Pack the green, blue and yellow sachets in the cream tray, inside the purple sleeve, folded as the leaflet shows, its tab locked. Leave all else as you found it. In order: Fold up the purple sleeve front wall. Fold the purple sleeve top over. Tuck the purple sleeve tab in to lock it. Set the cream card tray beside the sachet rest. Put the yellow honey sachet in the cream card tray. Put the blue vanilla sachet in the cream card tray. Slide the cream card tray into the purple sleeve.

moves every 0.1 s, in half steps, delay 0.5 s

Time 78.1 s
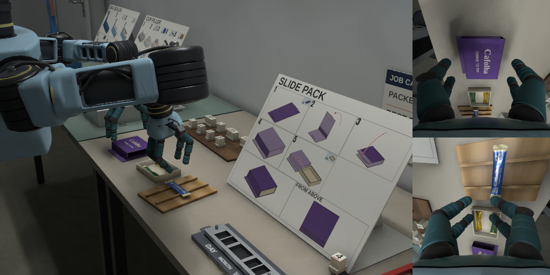C522 R479624514512599509419515444031t519476631i519524631m481523631r481477631e485551436 L443624570506599491582500557103t519559631i519441631m481441631r481559631e381576622

hold
hold
R500524500499498498500
R502546499
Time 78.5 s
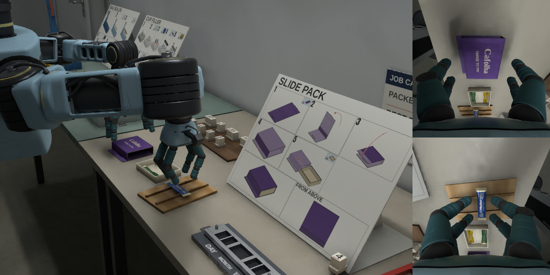C522 R483625502500600501417500444031t519476631i519524631m481523631r481477631e483552427 L443624570505599492582500557103t519559631i519441631m481441631r481559631e381576622

R501554498500498500500
R499544498500498500500
R498528499
R498516499
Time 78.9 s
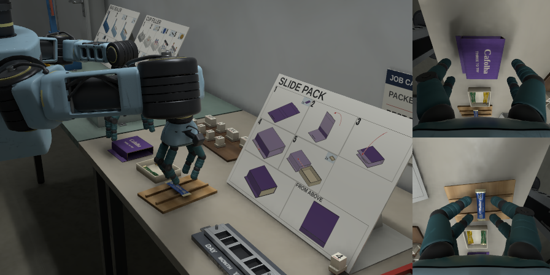C522 R483625502500600500417500444031t519476631i519524631m481523631r481477631e483552428 L443624570506599492582500557103t519559631i519441631m481441631r481559631e381576622

hold
hold
hold
hold
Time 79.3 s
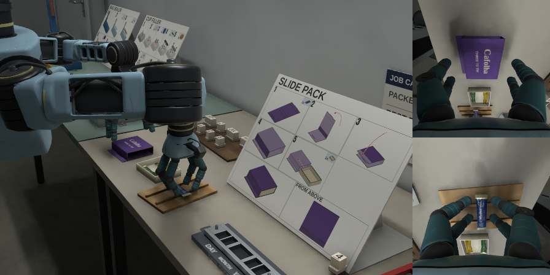C522 R483633502500600500418500443031t519476631i519524631m481523631r481477631e484555429 L443624570505599492582500557103t519559631i519441631m481441631r481559631e381576622

R498500499t500510500i500490500m500491500r500509500
hold
Rm500492500r500508500
hold
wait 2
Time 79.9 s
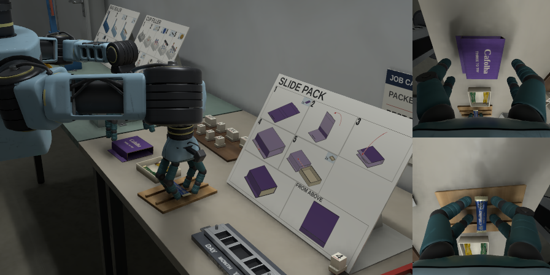C522 R483634502500600500418500443031t519477631i519524631m481523631r481477631e484555429 L443624570505599492582500557103t519559631i519441631m481441631r481559631e381576622

hold
hold
hold
hold
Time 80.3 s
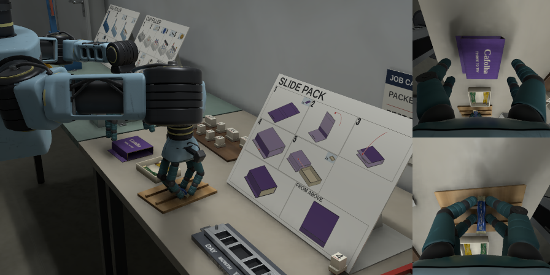C522 R483634502500600500418500443012t519486631i519514631m481515631r481485631e484555429 L443624570505599492582500557103t519559631i519441631m481441631r481559631e381576622

R495464510
R487434525
R471436555500498500500
R454460583e513476586
R443486603e514486615
R441496610500498500500e508494623
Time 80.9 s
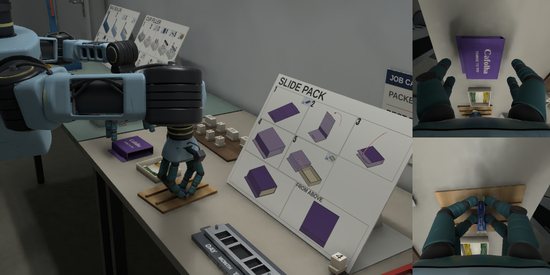C522 R483633502500600500418500443011t519486631i519514631m481514631r481486631e484555429 L443624570505599492582500557103t519559631i519441631m481441631r481559631e381576622

R442506607e500500619
R445512596502498499500e496510604
R461514566e494508571
Re496510537
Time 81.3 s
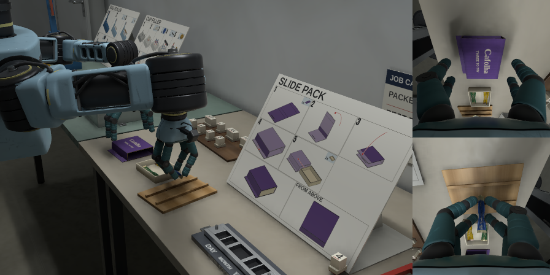C522 R477625514500600499418500442011t519486631i519514631m481514631r481486631e486551441 L443624570505600492582500557103t519559631i519441631m481441631r481559631e381576622

hold
hold
hold
hold
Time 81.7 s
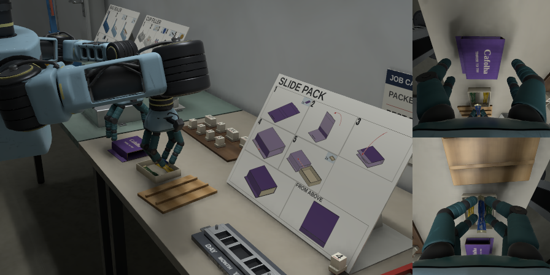C522 R468627530500600499419499441011t519486631i519514631m481514631r481486631e486551459 L443624570505599492582500557103t519559631i519441631m481441631r481559631e381576622

hold
R499516498
R499534498
R499538498
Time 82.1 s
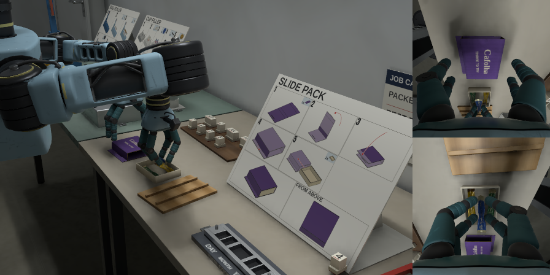C522 R468627532500600500419500441011t519486631i519514631m481514631r481486631e486552460 L443624570506599492582500557103t519559631i519441631m481441631r481559631e381576622

R499530498
R499518498
hold
hold
hold
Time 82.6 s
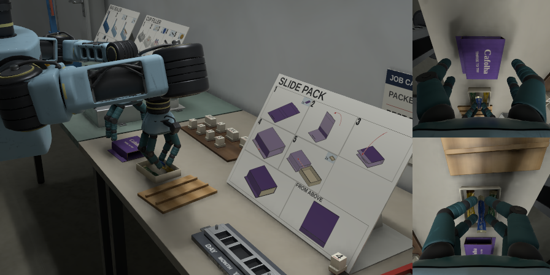C522 R468631532500600500419500441011t519486631i519514631m481514631r481486631e486554461 L443624570506599492582500557103t519559631i519441631m481441631r481559631e381576622

hold
Rt500496500i500504500m500503500r500497500
R499494496502500501500t500490500i500510500m500509500r500491500
R503470491514500511500
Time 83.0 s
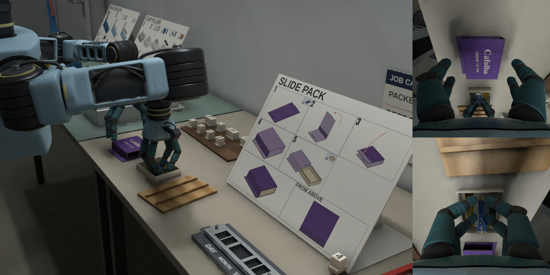C522 R468634532500600500419500441011t519486631i519514631m481514631r481486631e486555461 L443624570506599492582500557103t519559631i519441631m481441631r481559631e381576622

R508446485527500519500
R510450484524500518500
R505468488i500501500
hold
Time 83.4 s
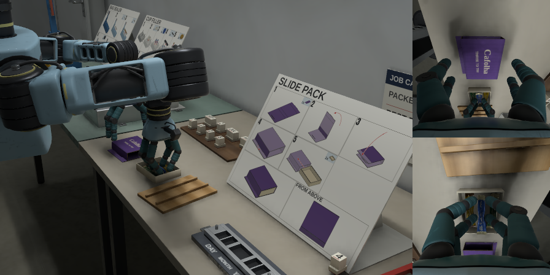C522 R468633532500600500419500441018t519482631i519517631m481517631r481483631e486555461 L443624570505599492582500557103t519559631i519441631m481441631r481559631e381576622

hold
hold
R499500498
hold
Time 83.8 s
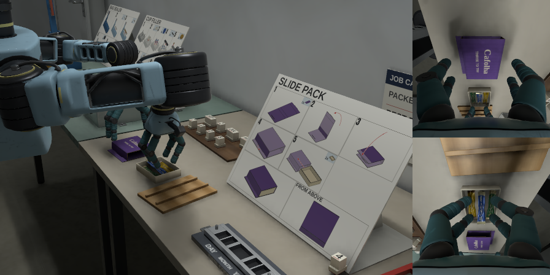C522 R469626530492599512419500441031t519476631i519524631m481523631r481477631e487555450 L443624570506599492582500557103t519559631i519441631m481441631r481559631e381576622

hold
R499502498
hold
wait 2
Rt500489500i500509500m500510500r500490500
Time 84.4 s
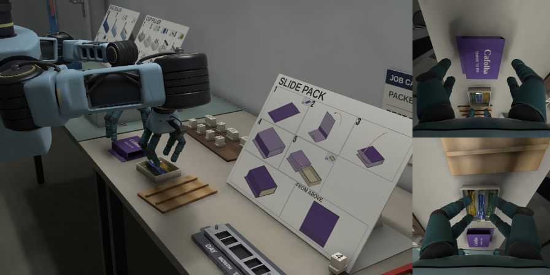C522 R469626530491599512419500441031t519476631i519524631m481523631r481477631e487555450 L443624570505599492582500557103t519559631i519441631m481441631r481559631e381576622

Rt500472500i500520501m500520501r500480501
Rt500471500i500520501m500520501r500480501
Ri500520499m500520499r500480499
Ri500516499m500516499r500483499
hold
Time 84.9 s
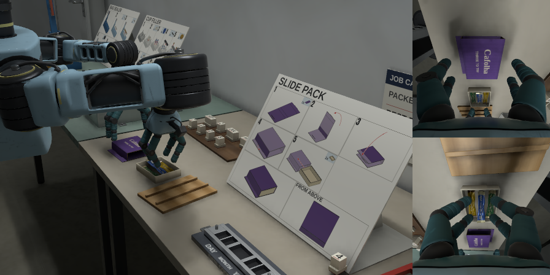C522 R469626530491599512419500441034t519474631i519525631m481525631r481475631e487555450 L443624570505599492582500557103t519559631i519441631m481441631r481559631e381576622

hold
Rm500503500
hold
Ri500501500
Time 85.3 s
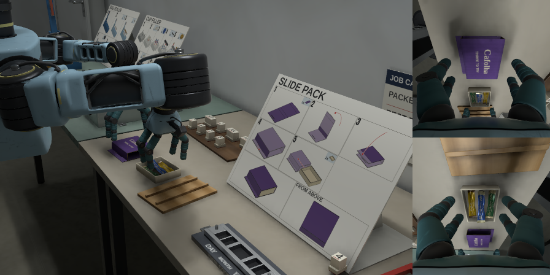C522 R469626530491599512419500441085t519446631i519548632m481548632r481452632e487555450 L443624570505599492582500557103t519559631i519441631m481441631r481559631e381576622

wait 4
R498498499
hold
hold
R478498504498500499500
R457498509494500495500
R439500514489500493500
R432500516487500491500
R418506520484500490500
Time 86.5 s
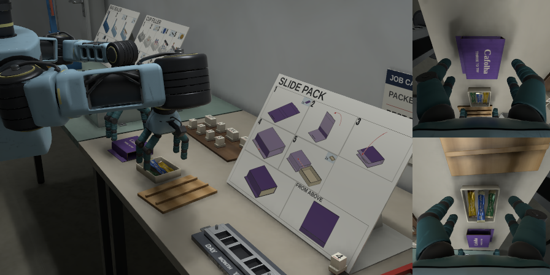C522 R469626530491599512419500441092t519446631i519554631m481554631r481445631e487555450 L443624570505599492582500557103t519559631i519441631m481441631r481559631e381576622

R409512523486500488500e475484597
R426522518489498491500
R455528509
R484524496
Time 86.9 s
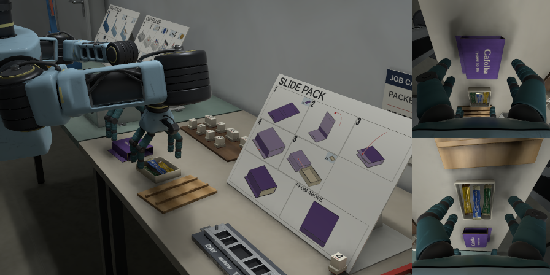C522 R462626532494599508419500441092t519446631i519554631m481554631r481445631e486553457 L443624570505599492582500557103t519559631i519441631m481441631r481559631e381576622

R502514485
R511506480
R512502478
R513504479
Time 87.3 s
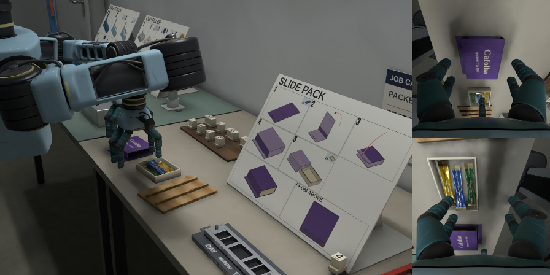C522 R450629536500600500419500441092t519446631i519554631m481554631r481445631e483552471 L443624570505599492582500557103t519559631i519441631m481441631r481559631e381576622

R513504479
R510490484
R514474490
R536466493506500505500
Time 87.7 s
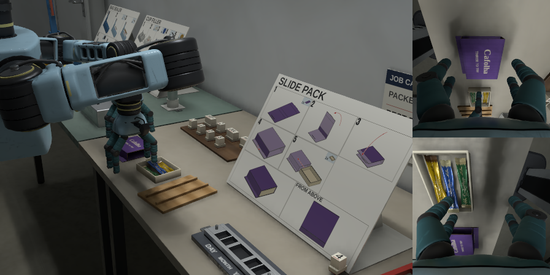C522 R450631534500600500419500441092t519446631i519554631m481554631r481445631e484553469 L443624570505599492582500557103t519559631i519441631m481441631r481559631e381576622

R563468496513500509500
R590480494519502513500
R600490491521500515500
R574496490516500512500
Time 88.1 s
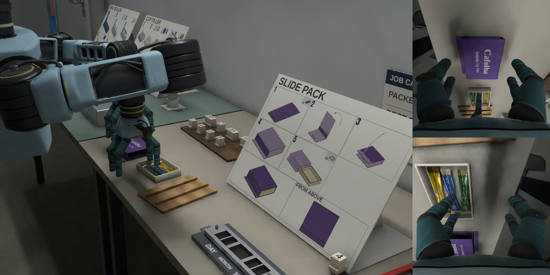C522 R452631531500600500419500441092t519446631i519554631m481554631r481445631e485552466 L443624570506599491582500557103t519559631i519441631m481441631r481559631e381576622

R541498492
hold
hold
hold
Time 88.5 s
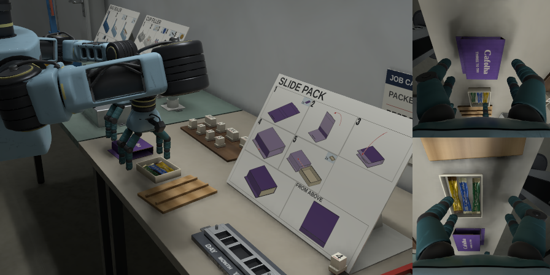C522 R462626531494600507419500441092t519446631i519554631m481554631r481445631e487553454 L443624570506599491582500557103t519559631i519441631m481441631r481559631e381576622

hold
R498524499i500501500m500501500 L499530498t500498501i500503501m500503501r500497501
R498546499 L498558499t500494501i500509502m500509502r500492502
R498556499 L498568499t500499500i500502500m500502500r500498500
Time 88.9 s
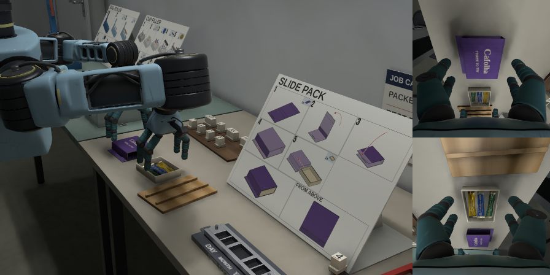C522 R470626530490599513419500441092t519446631i519554631m481554631r481445631e487555449 L443624570506599492582500557103t519559631i519441631m481441631r481559631e381576622

R499546498 L498554499t500497500i500506501m500506501r500494501
R499528498 L497530497t500502499i500496499m500497499r500504499
Lt500498500i500503500m500503500r500498500
Lt500501500i500497499m500496499r500503499
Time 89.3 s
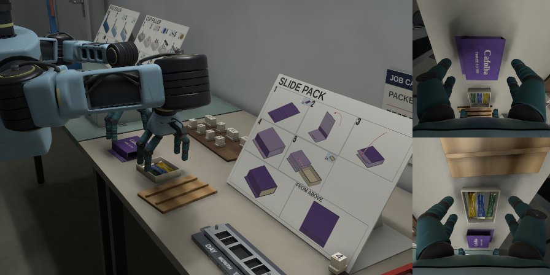C522 R469629530490599513419500441093t519446631i519555631m481555631r481445631e487556450 L443628570505599492582500557098t519557632i519443632m481444632r481556632e380578622

Lt500501500r500502499
hold
hold
hold
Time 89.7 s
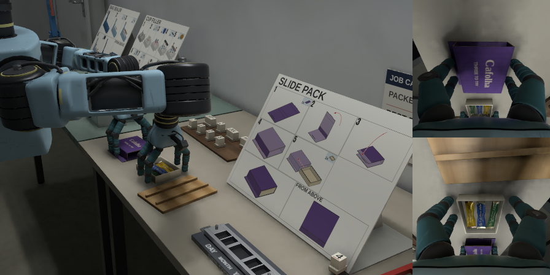C522 R470635530490599513419500441093t519446631i519555631m481555631r481445631e487559451 L443635570505599491582500557095t519556631i519445632m481446632r481555632e380580622

hold
L499498498
hold
hold
Rt500512500i500489500m500489500r500511500 Lt500489500i500511500m500511500r500489500
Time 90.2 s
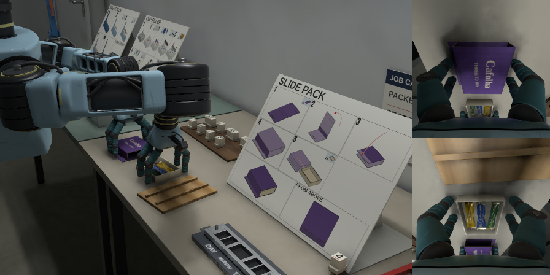C522 R469636530490599513419500441093t519446631i519555631m481555631r481445631e487559451 L443635570505599492582500557097t519557632i519444632m481443631r481557631e380580622

L500498500
Rt500511500i500489500m500489500r500511500 Lt500490500i500510500m500511500r500489500
Rt500510500i500489500m500489500r500511500 Lt500490500i500504500m500510500r500489500
Rt500501500i500499500m500499500r500501500 Lt500499500i500503500m500502500r500498500
Rt500504500i500493500m500494500r500505500 Lt500497500i500509501m500508501r500493501
Rt500507500i500488500m500488500r500510500 Lt500495500i500515500m500513500r500489500
Ri500487500r500511500 Li500514500
R498480499495500497500t500508500i500488500 L499482498t500493500i500512500m500511500
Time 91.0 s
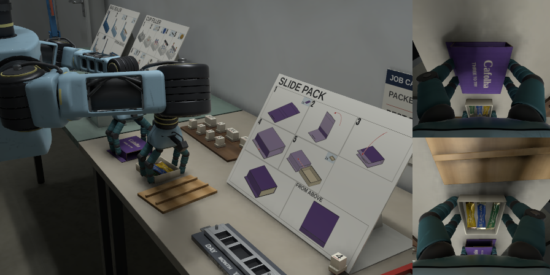C522 R469636530490599513419500441074t519456631i519547631m481546631r481455631e487559450 L443635570505599491582500557081t519548632i519451631m481452631r481548631e380580622

R498446501489498491500i500489500 L499454498
R497416505481494485500e491442540 L499428498
R494402514475492480500e484430559 L497414497r500488501
R490410528473492479500 L498424499
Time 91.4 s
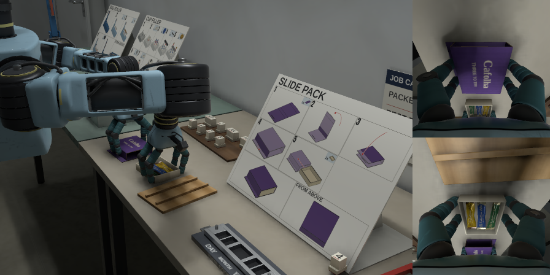C522 R469636530490599513419500441072t519457631i519545631m481545631r481456631e487559450 L443635570505599492582500557079t519547631i519452631m481452631r481548631e380580622

R482426543473490479500 L499452498
R476448551475490480500
R470468553481490485500
R473484542488494489500
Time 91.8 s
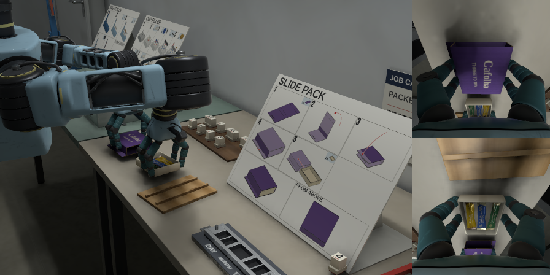C522 R470627530495600506420500439071t519457631i519545631m481544631r481456632e486552455 L443627570506599492582500557079t519547631i519452631m481453631r481548631e380577622

R482492524494496493500
hold
hold
hold
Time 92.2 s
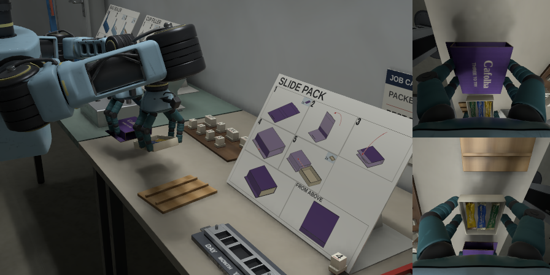C522 R467615537507599490424499435071t519457631i519545631m481544631r481456632e481545471 L443619570506599492582500557079t519547631i519452631m481453631r481548631e382575622

hold
R492500509500498500500
R487500519500496500500
R484500522
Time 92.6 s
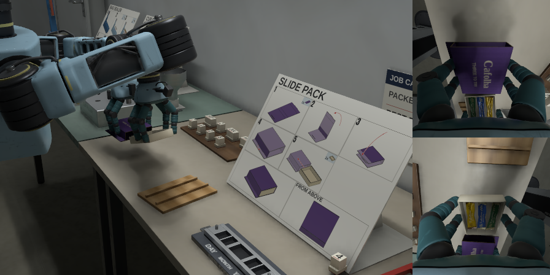C522 R465614541511598486425499434071t519457631i519545631m481544631r481456632e479544477 L443619570506599492582500557079t519547631i519452631m481453631r481548631e382575622

R487500519
R496500514500500500500
R501498510500504500500
R497496505500514500500
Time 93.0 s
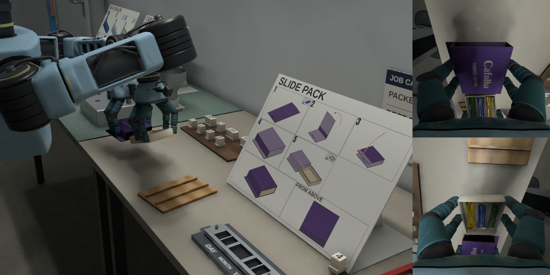C522 R464614542511598486426499433071t519457631i519545631m481544631r481456632e478544478 L443619570506599492582500557079t519547631i519452631m481453631r481548631e382575622

R488496502500524500500
R485492498
R488490495502514501500
R494498493513506509500
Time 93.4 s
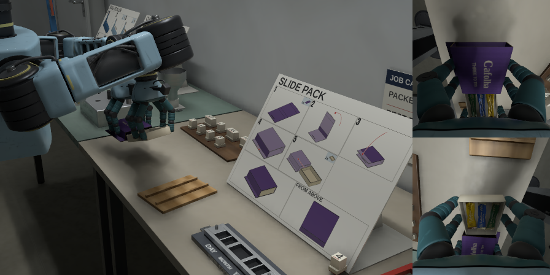C522 R463614546511598486426499432071t519457631i519545631m481544631r481456632e477545481 L443619570506599492582500557079t519547631i519452631m481453631r481548631e382575622

R499510490524502518500
R500520492534500523500
R500522492537500524500
R495522497532502524500
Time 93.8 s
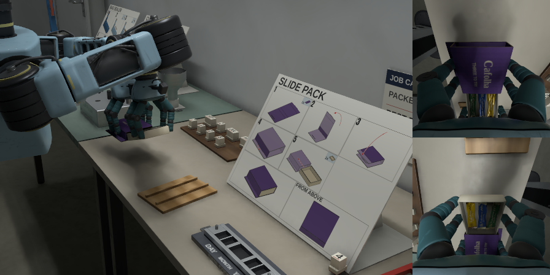C522 R461613546509598485420498440071t519457631i519545631m481545631r481457632e476545482 L443619570506599492582500557079t519547631i519452631m481453631r481548631e382575622

R492518502527502519500
R492514507516500512500
R490508509
hold
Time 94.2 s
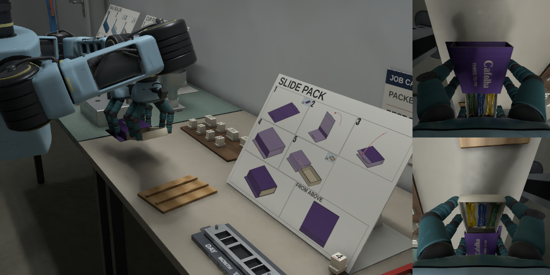C522 R461615545501600497419499441071t519457631i519545631m481544631r481457632e482548473 L443619570505600492582500557079t519547631i519452631m481453631r481548631e381575622

hold
hold
hold
R490500509
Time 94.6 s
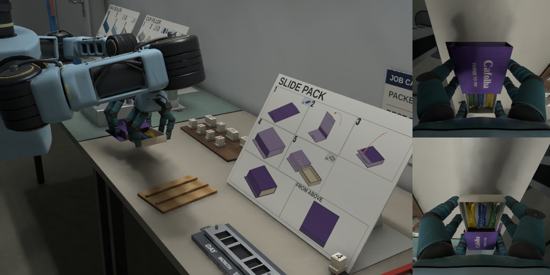C522 R460618546491599511419499441071t519458631i519545631m481544631r481457632e484552467 L443619570505599491582500557079t519547631i519452631m481452631r481548632e381575622

R482500522
R476500530
R478498530
R483498520
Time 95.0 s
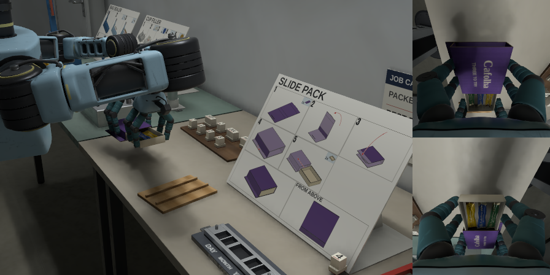C522 R459619547491599512419499441071t519458631i519545631m481544631r481457632e484552468 L443619570505599491582500557079t519547631i519452631m481452631r481548632e382575622

hold
hold
hold
hold
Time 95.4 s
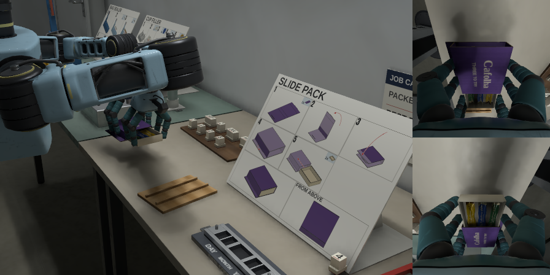C522 R456619552491599511419499441071t519458631i519545631m481544631r481457632e483552473 L443619570505599491582500557079t519547631i519452631m481452631r481548632e382575622

Rt500505500i500491500m500492500r500507500
Rt500502500i500497500m500497500r500502500
Rt500499500i500501500m500501500r500499500
Rt500497500i500503500m500503500r500497500
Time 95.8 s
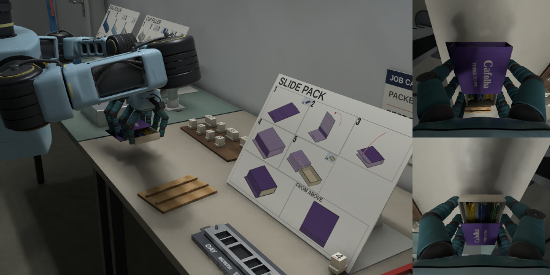C522 R455619553491599512419499441072t519457631i519545631m481545631r481456632e482552474 L443619570505599491582500557079t519547631i519452631m481452631r481548632e382575622

Rt500495500i500505500m500505500r500495500
Rt500489500i500510500m500510500r500490500
Rt500491500i500507500m500507500r500492500
Rt500495500i500504500
R501500496
R507502488500502500500
R515504475500504500500
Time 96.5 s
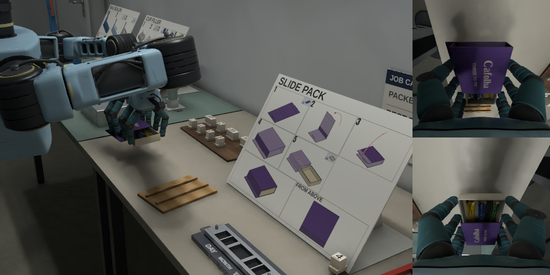C522 R455619553491599512419499441083t519451631i519551631m481550631r481451632e482552474 L443619570505599491582500557079t519547631i519452631m481452631r481548632e382575622

R531506451505504503500
R544508432511502507500
R540512423514500511500
R522512427514500512500
